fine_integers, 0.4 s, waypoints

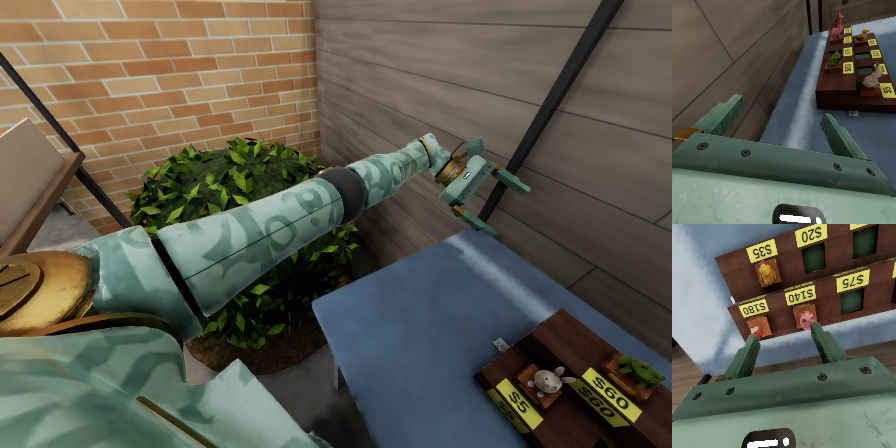R 393 -474 992, -1 0 -100, 46 89 0, 72. L 688 -13 976, -2 -95 -31, -86 18 -47, 110. Base. Camera 177 52 1279, 58 44 -68, 60 -80 0
39295,-47436,99211,-7417,-30422,-39,7164,68754,-1287,97599,10541,-18723,13367,11000,0,0,0

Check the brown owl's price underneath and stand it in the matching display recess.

39117,-47613,99213,-7427,-30452,-90,7164,68599,-1458,97718,10543,-18755,13369,11000,-6946,-3812,-1370
